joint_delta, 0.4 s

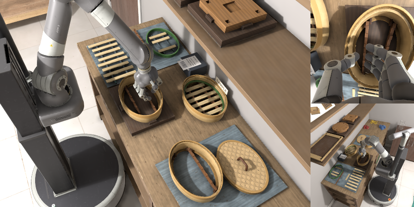R joints -44 28 -62 128 34 46 113, 492 -71 933, 13 2 -99, -99 -7 -13, 16, tips 0 -20 175, 30 18 178, 0 19 178, -30 18 178. Torso joints 752. Base. Camera 148 -1014 2134, 23 57 -79, 93 -37 0

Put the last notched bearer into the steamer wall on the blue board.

R329525462453463549666503t500498500i500502500m500501499r500502500 B500500500
